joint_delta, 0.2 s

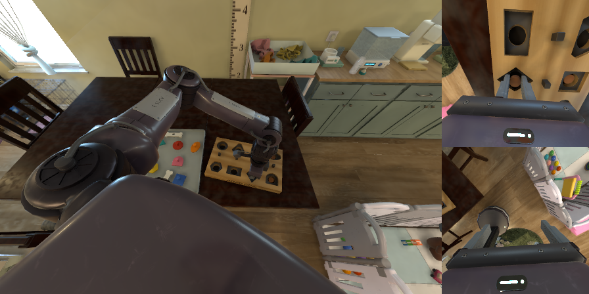R joints -15 131 8 108 -66 34 124, 431 -409 300, 0 0 -100, 0 -100 0, 110. L joints 84 26 -109 97 -69 -8 89, 432 83 45, 0 0 -100, 95 31 0, 23. Torso joints 885. Base. Head 35 55. Camera 115 39 670, 47 33 -82, 57 -82 0

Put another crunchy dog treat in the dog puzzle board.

L495500498496505497496498 B500500500 E499500
